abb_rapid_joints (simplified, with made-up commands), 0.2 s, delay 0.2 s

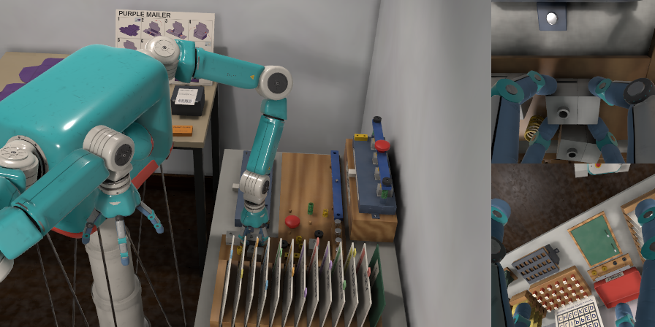R joints 84 77 -50 137 -62 98 -137, 282 -248 501, 0 0 -100, 78 63 0, 126, tips 0 -73 123, 72 0 123, 0 72 123, -72 0 123. L joints 66 46 -124 100 53 -35 -21, 318 288 29, 1 0 -100, 38 93 0, 42, tips 0 27 123, 28 0 123, 0 -28 123, -29 0 123. Torso joints 655. Base. Camera 896 -935 1388, -35 70 -62, 89 45 1
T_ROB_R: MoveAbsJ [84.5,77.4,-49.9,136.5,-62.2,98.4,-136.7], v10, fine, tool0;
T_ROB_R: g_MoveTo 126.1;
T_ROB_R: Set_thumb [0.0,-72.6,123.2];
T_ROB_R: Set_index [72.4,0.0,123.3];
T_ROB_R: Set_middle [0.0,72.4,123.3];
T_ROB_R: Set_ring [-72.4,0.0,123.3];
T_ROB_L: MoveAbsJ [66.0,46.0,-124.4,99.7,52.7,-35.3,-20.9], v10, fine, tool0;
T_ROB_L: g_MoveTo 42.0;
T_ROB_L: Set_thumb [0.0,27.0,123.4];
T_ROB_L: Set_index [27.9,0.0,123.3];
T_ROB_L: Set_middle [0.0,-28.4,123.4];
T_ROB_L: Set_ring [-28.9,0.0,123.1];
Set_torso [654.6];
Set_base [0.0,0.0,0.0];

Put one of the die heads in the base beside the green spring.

T_ROB_R: MoveAbsJ [84.5,77.4,-49.8,136.6,-62.2,98.4,-136.8], v10, fine, tool0;
T_ROB_L: MoveAbsJ [67.3,47.1,-124.4,101.7,53.0,-36.2,-20.9], v40, fine, tool0;
T_ROB_L: g_MoveTo 24.1;
T_ROB_L: Set_thumb [0.0,9.7,116.3];
T_ROB_L: Set_index [4.5,0.0,113.0];
T_ROB_L: Set_middle [0.0,-3.9,112.2];
T_ROB_L: Set_ring [-5.6,0.0,112.9];
